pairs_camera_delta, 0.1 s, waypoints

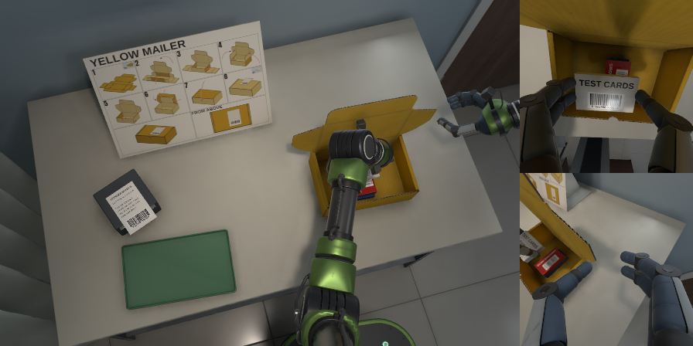R 456 -146 1289, -64 -19 74, 56 -78 29, 40, tips 0 -29 145, 12 28 147, -12 28 146. L 243 -14 1305, -6 22 97, 98 -18 10, 83, tips 0 50 146, 12 -50 147, -12 -50 146. Base. Camera 2144, 1 -33 -94

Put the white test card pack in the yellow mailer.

R: position x=+0 y=+0 z=+0 rotation rx=-0.1 ry=+0.4 rz=+0.4 grip=-1 thumb thumb_x=+0 thumb_y=+0 thumb_z=+0 index index_x=+0 index_y=+0 index_z=+0 middle middle_x=+0 middle_y=+1 middle_z=+0 | L: position x=+22 y=-4 z=+3 rotation rx=+0.2 ry=+0.9 rz=-0.4 grip=-15 thumb thumb_x=+0 thumb_y=-14 thumb_z=+0 index index_x=+0 index_y=+12 index_z=+0 middle middle_x=+0 middle_y=+13 middle_z=+0 | base forward=+0 left=+0 turn_left=+0.0
